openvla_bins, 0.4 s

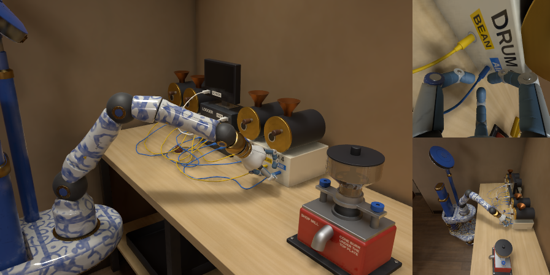R 231 122 1260, 69 52 50, 70 -29 -66, 24, tips 0 -21 132, 17 10 132, -17 10 132. Base. Camera 599, -1 -94 -34

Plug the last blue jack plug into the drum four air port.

93 109 101 128 128 128 53 128 128 128 128 128 128 128 128 128 128 128 128
